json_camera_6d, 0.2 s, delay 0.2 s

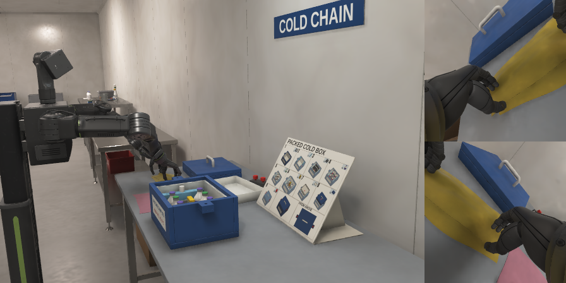R -201 184 1947, 4 98 18, 86 -13 50, 32, tips 13 18 105, 18 61 106, 3 63 105, -10 63 102, -23 65 92. L -287 159 2102, 4 98 18, -86 12 -50, 33, tips 13 -17 104, 18 -63 105, 3 -62 105, -11 -63 102, -23 -65 92. Base. Camera 563, -4 -98 -18
{"right": {"position": [-0.201, 0.184, 1.947], "rotation": [-0.513, -0.138, 0.847, 0.857, -0.125, 0.499], "gripper": 0.032, "thumb": [0.013, 0.018, 0.105], "index": [0.018, 0.061, 0.106], "middle": [0.003, 0.063, 0.105], "ring": [-0.010, 0.063, 0.102], "little": [-0.023, 0.065, 0.092]}, "left": {"position": [-0.287, 0.159, 2.102], "rotation": [0.513, 0.140, -0.847, -0.858, 0.125, -0.499], "gripper": 0.033, "thumb": [0.013, -0.017, 0.104], "index": [0.018, -0.063, 0.105], "middle": [0.003, -0.062, 0.105], "ring": [-0.011, -0.063, 0.102], "little": [-0.023, -0.065, 0.092]}, "base": [0.000, 0.000, 0.000]}

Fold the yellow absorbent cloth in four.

{"right": {"position": [-0.201, 0.196, 1.950], "rotation": [-0.514, -0.140, 0.846, 0.855, -0.158, 0.493], "gripper": 0.034, "thumb": [0.013, 0.016, 0.105], "index": [0.018, 0.062, 0.105], "middle": [0.003, 0.063, 0.105], "ring": [-0.010, 0.063, 0.102], "little": [-0.023, 0.065, 0.092]}, "left": {"position": [-0.286, 0.171, 2.104], "rotation": [0.513, 0.134, -0.848, -0.856, 0.158, -0.493], "gripper": 0.033, "thumb": [0.013, -0.016, 0.104], "index": [0.017, -0.063, 0.105], "middle": [0.003, -0.063, 0.105], "ring": [-0.011, -0.063, 0.102], "little": [-0.023, -0.066, 0.092]}, "base": [0.000, 0.000, 0.000]}
